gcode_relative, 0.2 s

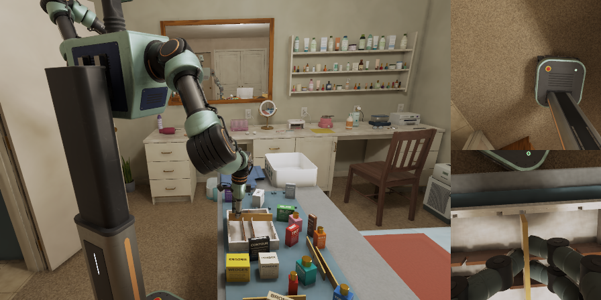R 215 -349 97, 2 8 -100, 86 51 6, 0, tips 0 -7 144, 12 7 146, -12 7 146. L 374 322 542, 0 0 -100, 0 -100 0, 126, tips 0 75 145, 12 -74 147, -12 -74 147. Base. Camera -533 -736 633, 83 48 -30, 49 -87 -3

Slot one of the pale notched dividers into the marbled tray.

T1 G91 G1 X0.3 Y0.9 Z-4.1 A1.3 B-1.5 C0.4 S0.2
